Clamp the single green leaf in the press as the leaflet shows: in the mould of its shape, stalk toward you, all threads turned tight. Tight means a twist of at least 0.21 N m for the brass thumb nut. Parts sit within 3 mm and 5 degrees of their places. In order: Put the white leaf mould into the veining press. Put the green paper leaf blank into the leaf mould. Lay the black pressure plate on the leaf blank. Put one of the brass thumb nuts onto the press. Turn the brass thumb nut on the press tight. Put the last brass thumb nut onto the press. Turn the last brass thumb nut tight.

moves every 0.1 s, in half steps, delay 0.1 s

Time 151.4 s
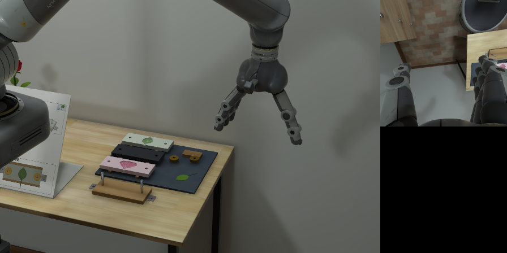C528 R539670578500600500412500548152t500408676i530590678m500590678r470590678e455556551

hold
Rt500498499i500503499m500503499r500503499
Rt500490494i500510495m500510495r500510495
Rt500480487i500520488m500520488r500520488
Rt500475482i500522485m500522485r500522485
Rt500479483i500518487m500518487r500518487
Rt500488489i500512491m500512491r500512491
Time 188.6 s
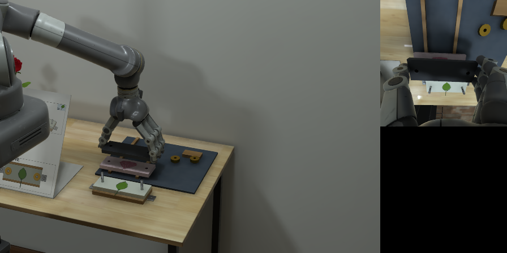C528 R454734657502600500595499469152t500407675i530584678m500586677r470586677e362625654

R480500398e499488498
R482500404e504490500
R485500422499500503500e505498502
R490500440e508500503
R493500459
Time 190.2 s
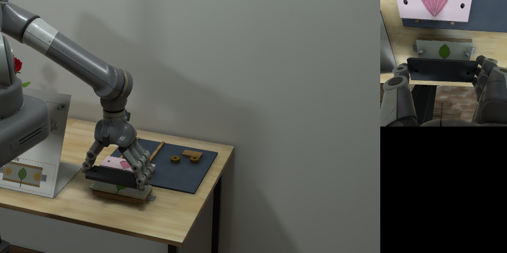C528 R448735628500600500595500469152t500407676i530584678m500586677r470586677e363624655

R515506535497500499500
R516508537497500499500
R510512524
R505514509
R501514502
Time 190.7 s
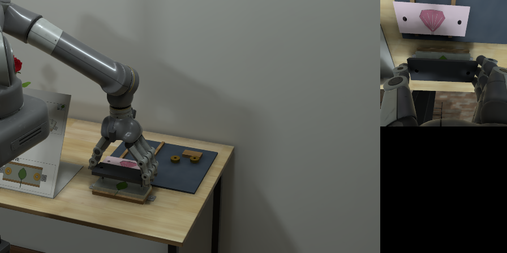C528 R451738636500600497595500469152t500407676i530584678m500586677r470586677e365626655

R500510500
hold
R500500500
hold
hold
R500504500e497510499
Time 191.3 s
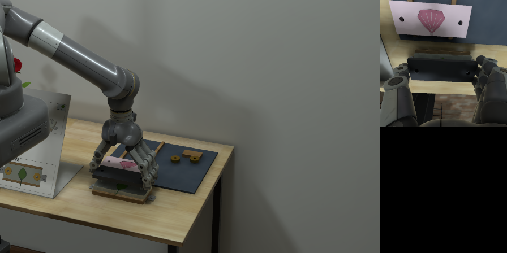C528 R451740636500600498595500469152t500407676i530584678m500586677r470586677e365627655

R500510500
R500516500
R500522500
R499522498
R499518498t500519506i500492502m500489503r500491502
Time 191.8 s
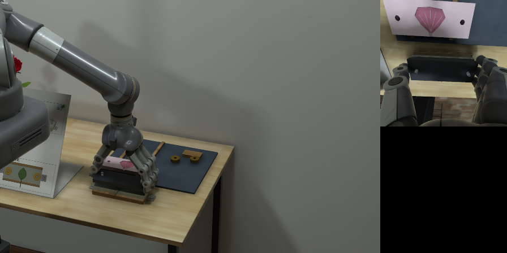C528 R451745636500600498595500469152t500407676i530584678m500586677r470586677e365631655

R500512500t500506503i500497501m500496501r500497501
R502508499t500499500i500501500m500501500r500501500
Rt500498499i500502500m500502500r500502500
R500502500t500498498i500503500m500503500r500503500
Rt500497498i500503500m500504500r500504500
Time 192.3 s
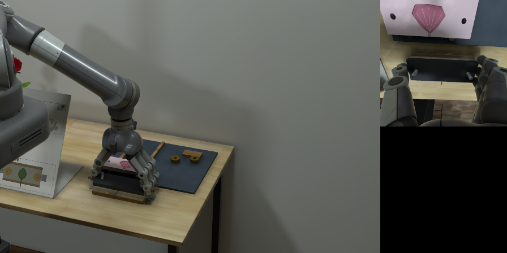C528 R451747636500600498595500469152t500404674i530587677m500588677r470588677e365633655

Rt500487492i500514495m500512495r500513495
Rt500490493i500514494m500512494
Rt500495497i500510495m500509495
R500494500m500504498
R500484500t500501501
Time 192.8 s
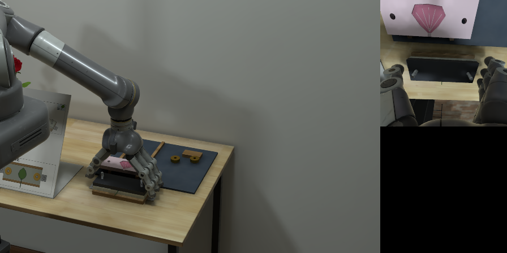C528 R451746636500600498595500469152t500395668i530601672m500601672r470601672e365632655

R500468500
R500452500503500501500e496466500
R500454500
R500468500503500501500
R500484500
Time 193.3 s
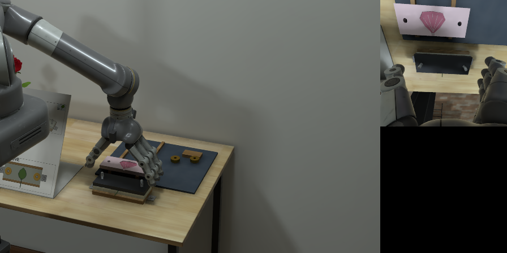C528 R451736636500600500595500469152t500396669i530601671m500602672r470601672e364625655

R500494500
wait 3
Rt500501501i500502499m500499501r500502499
Rt500504503i500508496m500496503r500509495
Rt500508505i500513493m500492505r500515491
Rt500510506i500517490m500490506r500519488
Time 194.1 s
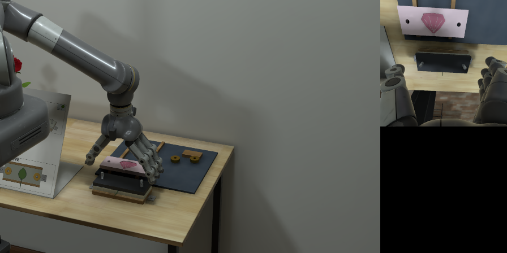C528 R451735636499600500595500469152t500397670i530606669m500600673r470606669e364624655

Rm500492504r500512492
Rt500505503i500508494r500507495
Ri500506495r500504496
hold
Rt500503500m500498500
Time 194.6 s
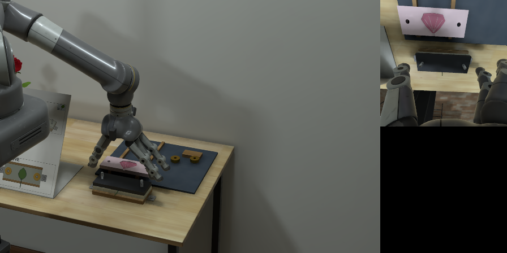C528 R451735636499600500595500469152t500406676i530622659m500591678r470622659e364624655

R505500504500492500500t500511500m500490500
R510500511500482500500t500512500m500488500r500501500
R519500520500466500500t500510499m500489499
R526500529500450500500t500508499m500489499
R532500536500438500500t500507500m500488500e525500505
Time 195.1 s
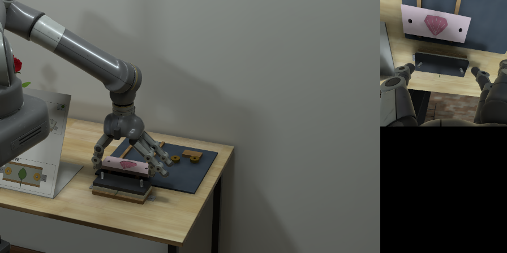C528 R454736639499600500599500489134t500420676i530624657m500577678r470626656e368622656

R536500540500432500500t500507500m500487500
R537500542500430500500t500507500m500487501
R537500542502430499500t500507499m500488500
R535500543502430499500t500508499m500488500e531496504
R535500543502430499500t500508500m500488500
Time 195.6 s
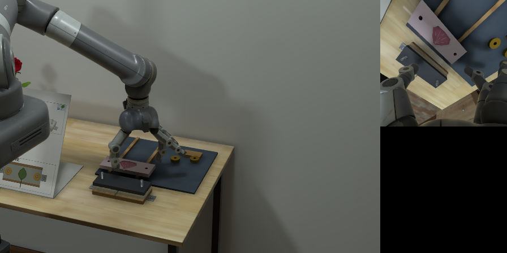C528 R463736650499600500588501547107t500429676i530624657m500560678r470625657e376621657

R537500542502430499500t500509500m500488500
R537500542500430500500t500510500m500488500
R535500543500430500500t500510500m500488500e534496501
R535502543502430499500t500510500m500488500
R537502542502430499500t500510500m500488500
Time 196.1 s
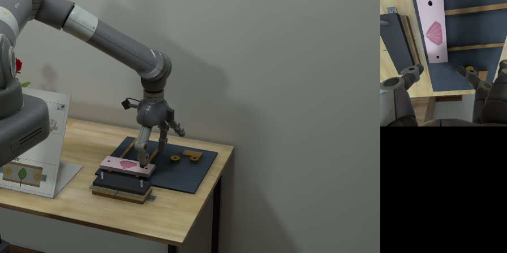C528 R473736661499600499538501592077t500441676i530624657m500542678r470625657e387619658

R537502542502432499500t500510500m500495500e539496498
R536504540502434499500t500512500m500495500e541500497
R532506537500436500500t500512500e538502496
R528508533500446500500t500512500
R522514525502460499500t500512500
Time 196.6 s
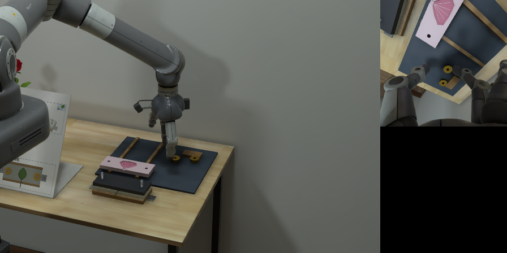C528 R483737673499600499473501596052t500456676i530624657m500531678r470625657e400618657

R516514519502478499500t500503499i500499501m500493498r500499501
R509512513t500501500i500501500m500499500r500499500
R505510506t500503499m500497499
R503506501502500499500t500510498i500496504m500490497r500498502
R500502500t500504500i500499500m500502500r500503497
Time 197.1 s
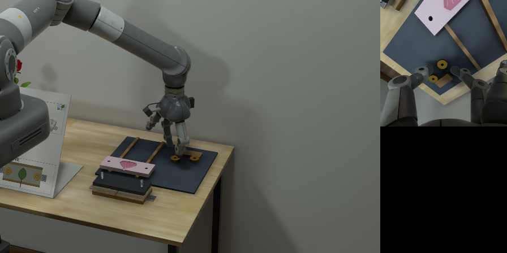C528 R487741678500600499455500589038t500465676i530625657m500527677r470620661e405621656

Rm500505501
Rt500499501i500504496r500505496
R500500500r500503497
Ri500505496r500504496
Ri500505496r500502498
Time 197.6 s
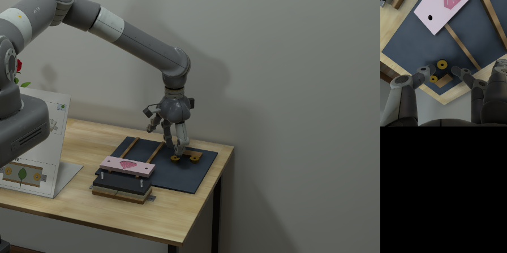C528 R487741678500600500454500589037t500468676i530621661m500529678r470623659e405621656

hold
R502510499500494500500i500501499
R505522497500488500500i500501499
R505528497500488500500
R504528498500492500500e505522502
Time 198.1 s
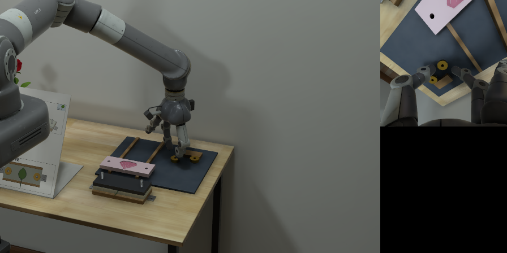C528 R488743677500600500450500587038t500468676i530623658m500529678r470625657e406622656

R502524499500496500500
R500518500
R500510500
hold
hold
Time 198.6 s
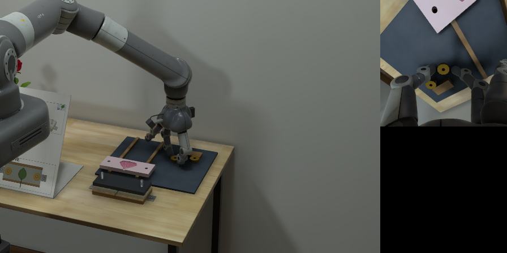C528 R488749677500600500447500585038t500468676i530623658m500529678r470625657e408626656

R500500500t500501500m500499500
Rt500505500m500496500
hold
Rt500505500m500496500
Rt500505500m500496500
Rt500505500m500496500
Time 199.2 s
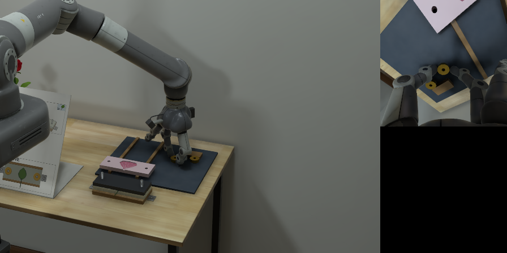C528 R488749677500600500447500585029t500473676i530623658m500525678r470625657e408626656

Rt500499500m500496500
Rt500502499i500501499m500496499r500499501
Rt500506498i500498502m500491497r500493506
Rt500510497i500494505m500487495
Ri500491507r500492506
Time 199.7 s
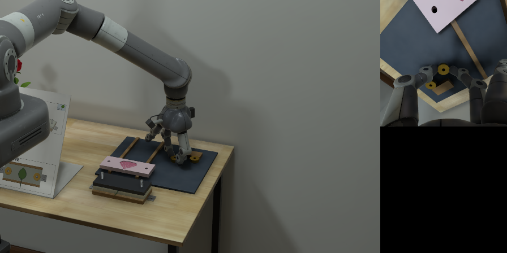C528 R488749677500600500447500585024t500475676i530620661m500523677r470620661e408626656

Rt500510497i500491507m500487496r500492506
Ri500494505r500492506
Ri500497502r500492505
Rm500486495r500492505
Ri500498501r500492505
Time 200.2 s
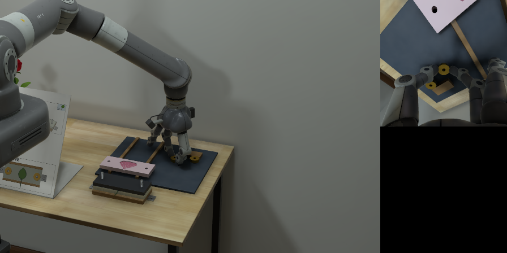C528 R488749677500600500447500585023t500476675i530609670m500523678r470608669e408627656

R500492500i500497502r500492505
R500478500i500497502r500492505
R499460498i500497502r500494503
R498442496
R490440476e476454501
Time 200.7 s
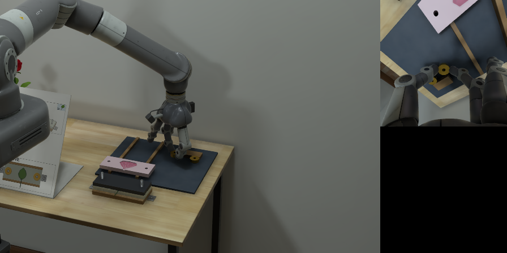C528 R488741677500600500447500585023t500476675i530605672m500523677r470598675e406620656

R478450448500498500500r500497501
R469468426
R465486414498498501500e476456497
R464500411e479470497
R462504412498498501500e485472497
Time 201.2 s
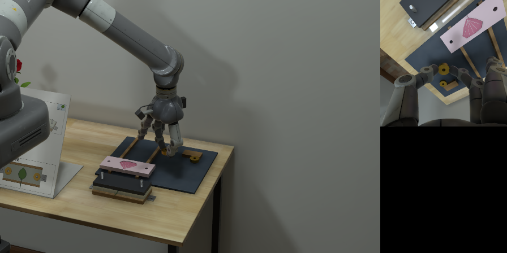C528 R481733659500600500446500584023t500476675i530605672m500523677r470595676e400609656

R462502416498496501500e493472495
R466500421e497478495
R473500433e495480496
R477500446e500486496
R485500463e499490498
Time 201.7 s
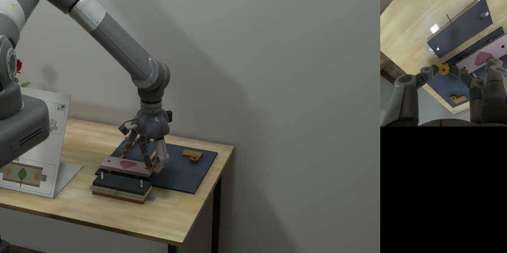C528 R471734637500600500444500583023t500476675i530605672m500523677r470595676e398600654

R491500478e502496499
R496502488e500498500
R500504496e503506501
hold
R500502500
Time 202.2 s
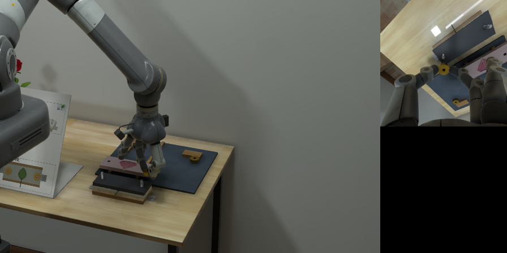C528 R470735634500600500444500583023t500476675i530605672m500523677r470595676e398600654

hold
R501500502500498500500
hold
R500500500
hold
hold
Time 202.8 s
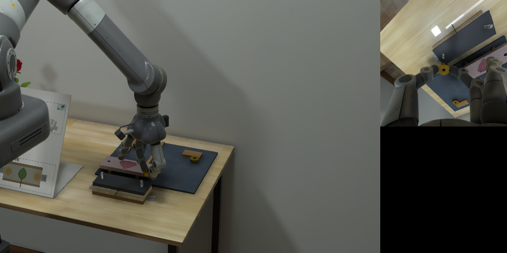C528 R470735634500600499444500583023t500476675i530605672m500523677r470595676e398601654

R488502490
R479504481
R479508481
R485510488
R490512494
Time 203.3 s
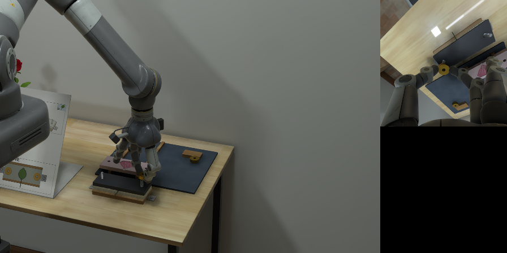C528 R466736631500600500444500583023t500476675i530605672m500523677r470595676e397600654

R496510497
R499506498
hold
hold
hold
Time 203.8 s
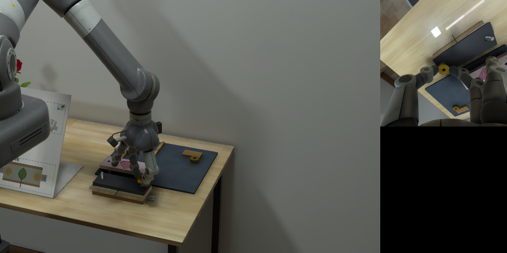C528 R465738630500600499444500583023t500476675i530605672m500523677r470595676e397601654

R500506500
R500512500
R500514500
R500510500500506500500
R500504500500530500500e493514504
R500502500500558500500e483524506
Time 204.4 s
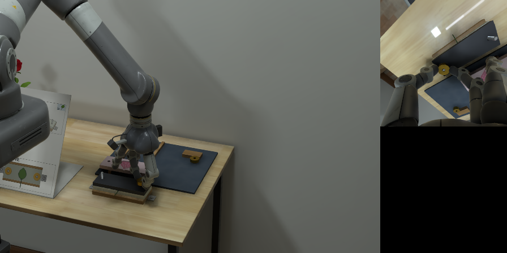C528 R465741630500600500448500585023t500476676i530605672m500523677r470595676e397604655

R500504500500580500500e479532508
R502502499500592500500
R502502499500596500500e480524505
R502504499500596500500
R502502499499598498500
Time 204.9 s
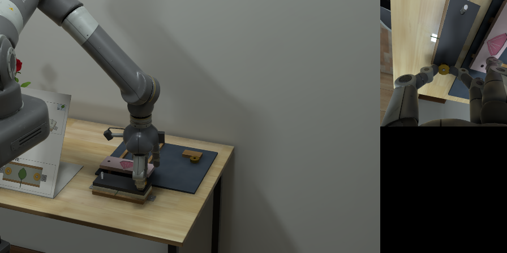C528 R465741630499600500516500599023t500476675i530605672m500523677r470595676e393610656

R502502499500598500500
R504502498500598500500e488520504
R504502498500598500500
R504502498500596500500
R503502496500596500500e490520503
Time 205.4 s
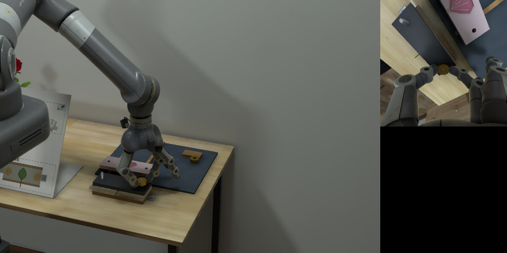C528 R465741630500600500593500537023t500476676i530605672m500522677r470595676e390614657

R503502496500598500500
R501502497499598498500e489520501
R503502496497596499500e489520501
R503502496500596500500
R501502497500598500500m500488497e489522501
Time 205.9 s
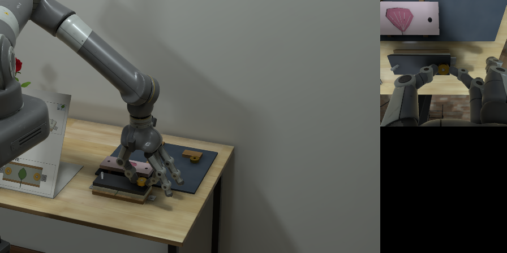C528 R465741630500600500586500448023t500475676i530605672m500522677r470595676e387619658

R500502496500598500500
R500502496499596498500
R501502497498596501500e491522500
R501502497498598501500
R501504497499598498500
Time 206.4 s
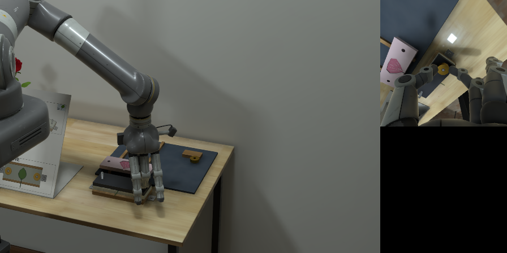C528 R465741630499600500519500402023t500475676i530605672m500522677r470595676e384623658

R500504496499596498500
R500502496500592500500t500505498m500493498e493518499
R501504497500582500500t500501500m500499500
R501502497500546500500t500499500m500501500
R501498497500486500500t500497500m500503500
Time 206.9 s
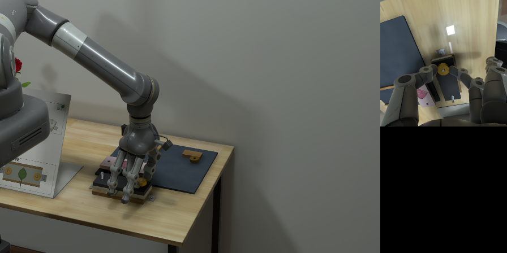C528 R465741630500600500433500425025t500474676i530605672m500522678r470595676e381627658

R501498497498440501500t500497500m500503500
R499496498500416500500e504490500
R500496500500406500500
R500498500500404500500i500506496m500502500r500508496
R500500500500404500500m500501500
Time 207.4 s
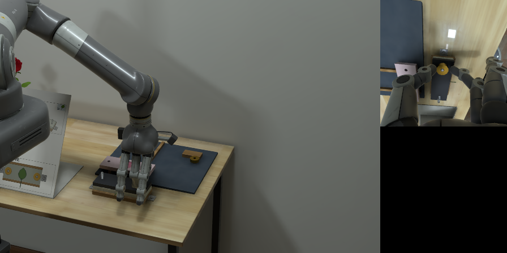C528 R465740630500600500484500401031t500471676i530605672m500525678r470595676e383624658

R502500499500404500500i500507495m500501500r500511494e509486500
R500498500501404502500i500510493m500501500r500514491
R500500500500404500500r500512492e511486499
R502500499500404500500r500508495
R500500500500406500500e511486499
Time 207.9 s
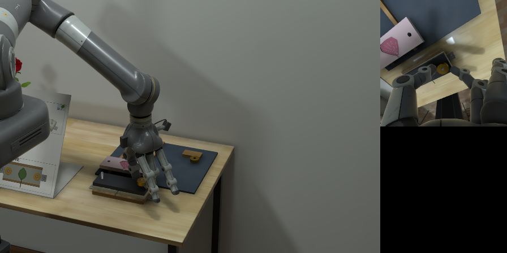C528 R465740630500600500576500436033t500471676i530617664m500527678r470613666e387618658

R503498501500406500500i500503497r500505497
R501500502500404500500i500505496r500507495
R500500500500404500500e513484498
R500500500500404500500r500503497
R500500500500404500500i500502498r500502498e508488498
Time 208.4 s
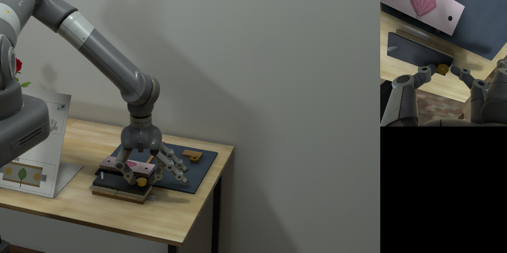C528 R466740630500600500597500522033t500471676i530623659m500527678r470621660e390613657

R498500501500406500500r500503498
R498500501498406501500e537454490
R499500498498400501500i500501499r500501499e581408474
R502500499501394502500i500501499e610384455
R500498500500394500500r500502498e617392438
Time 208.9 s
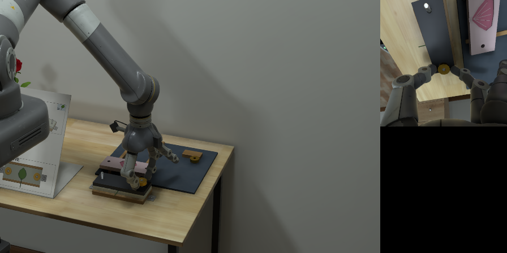C528 R465741630500600500538501592033t500471676i530624657m500527678r470623659e406596651

R499498503500398500500e586426448
R499498503500404500500t500505500m500496500r500503497
R498504501500416500500
R499504498500436500500t500505500m500496500
R499502498500468500500t500501500m500496500
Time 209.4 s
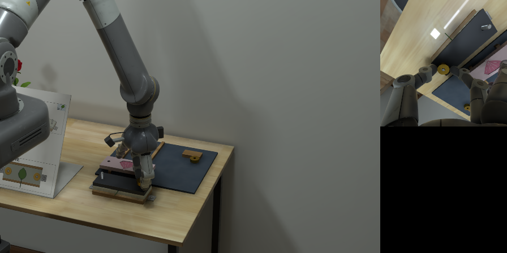C528 R465741630500600500451500587027t500474676i530625657m500524678r470621660e421584642

R500500500500492500500t500502499i500499501m500496499
Rt500506498i500495504m500490497r500501499
Rt500510497i500493506m500486495r500496503
R500500500500512500500t500510497i500492506m500486495r500493506
R500500500500546500500t500510497i500492506m500485495r500493505e480514514
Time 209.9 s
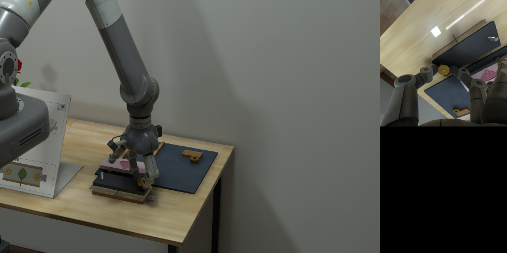C528 R465741630500600500445500583025t500475676i530620661m500523678r470616664e421584642

R500500500500580500500i500492506r500495504
R500500500500594500500i500492505r500496503
R502500499500598500500i500492505r500494504e472522519
R502500499500600500500i500492505r500497502e460534527
R500500500500600500500i500492505
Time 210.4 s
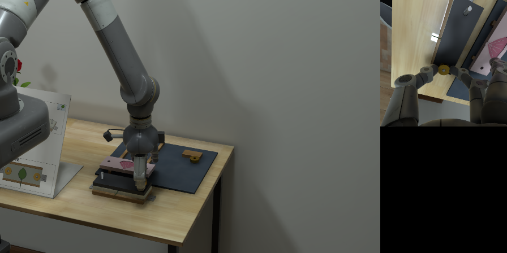C528 R465741630500600500521500598024t500476676i530608669m500523678r470608670e413590648

R500500500500600500500i500492505r500499501
R502500499500598500500i500492504e475520513
R502500499500596500500
R501500502500594500500i500496502r500501499
R503500501500594500500
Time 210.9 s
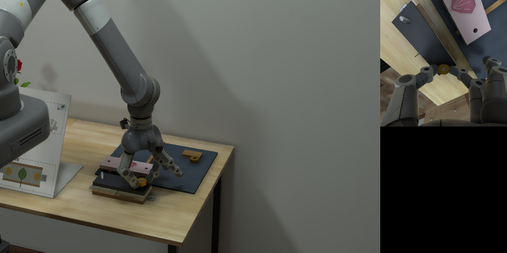C528 R465741630500600500592500539023t500476676i530597675m500522677r470606671e407595651

R503500501500596500500e477522512
R502500499499596498500i500499500m500488496r500497501
R502500499499596498500
R502500499500596500500i500499500r500495503
R502500499500596500500r500494503
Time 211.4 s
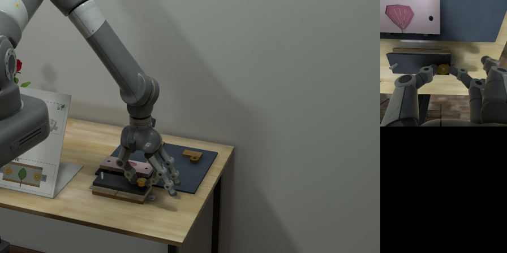C528 R465741630500600500587500450023t500475676i530595676m500521677r470604672e402600653

R504500498500596500500e486520507
R504500498500596500500
R504500498499596498500r500496502
R504500498499596498500
R503500496499596498500e487520505
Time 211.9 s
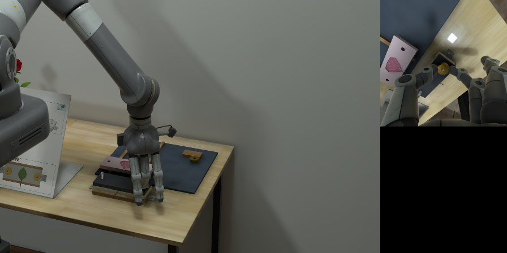C528 R465741630500600500511500401023t500475676i530594676m500521677r470597675e397605655

R503500496498596501500
R503500496498596501500e487520505
R503500496499596498500
R501500497499596498500
R501500497500594500500t500506498m500493498
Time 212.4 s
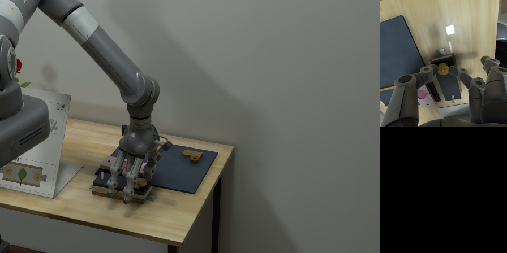C528 R465741631500600500427500432023t500475676i530594676m500521677r470596676e393609656

R502500495500592500500t500501500m500499500e490518503
R500500496498556501500t500498500m500501500
R499498498498482501500t500497500m500502500
R501496497500424500500t500496500m500503500e529462492
R500496496500402500500e570416475
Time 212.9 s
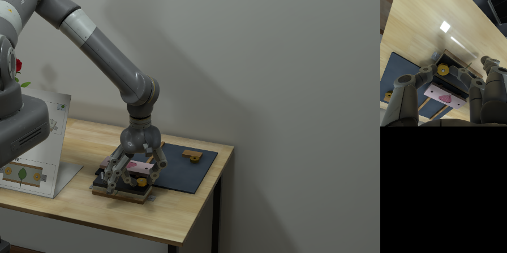C528 R465741630500600499409499459027t500473676i530594676m500523678r470596676e394608656

R501498497500396500500e603388456
R502496499500396500500e605400446
R501496502500400500500
R499498503500400500500i500514493m500501500r500513493
R499500503501400502500i500517491m500502500r500517490
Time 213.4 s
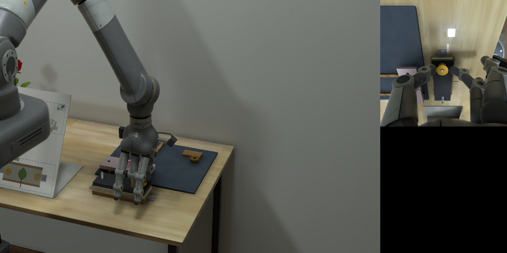C528 R465740630500600500483500401032t500470676i530595676m500525678r470596676e415588646

R502500499501402502500i500517490r500516490
R502500499500400500500i500515489r500515490
R500498500500400500500i500513491r500512491
R500498500500398500500i500510493r500509493
R502500499501396502500e544478467
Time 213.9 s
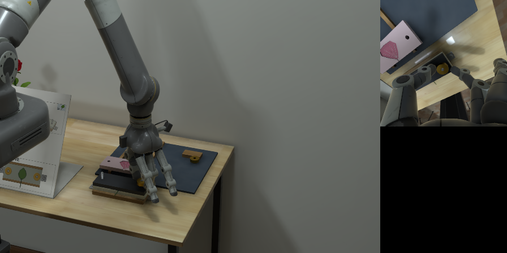C528 R465740630500600500572500431034t500470676i530620661m500527678r470620661e424582640

R500500500501394502500i500502498r500505496
R501500502500392500500
R500500500500388500500i500503497
R498500501501386502500r500502498
R499500498501386502500i500505496
